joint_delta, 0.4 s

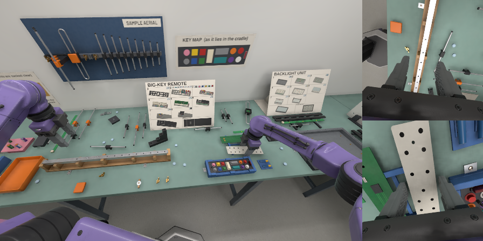R joints 89 30 66 63 -56 -80 -50, 614 -228 870, 0 0 -100, -97 -25 0, 59. L joints 128 110 74 112 -33 -149 -6, 329 540 1092, 0 0 -100, 94 33 0, 50. Torso joints 805. Base. Head 14 46. Camera 128 20 1522, 68 17 -72, 25 -97 0

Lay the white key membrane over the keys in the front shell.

R513505501510507488508485 L500500501500501499500500 B500500500
